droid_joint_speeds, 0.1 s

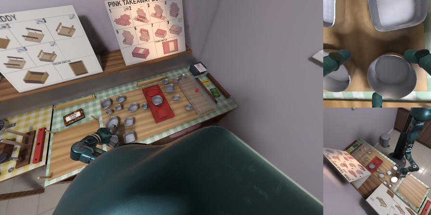R joints -28 10 100 -57 -102 -107, 452 54 53, 12 -23 -97, -46 85 -26, 93, tips 0 -55 152, 47 27 152, -47 27 152. Torso joints 652. Base. Head -42 59. Camera 80 -46 772, 38 -35 -85, -68 -74 0

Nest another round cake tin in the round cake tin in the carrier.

[0.00, 0.00, 0.00, 0.00, 0.00, 0.00, 0.39, 0.000, -0.023, 0.000, -0.026, -0.013, 0.000, 0.025, -0.018, 0.000, 0.000, 0.000, 0.000, 0.00, 0.00, 0.00]
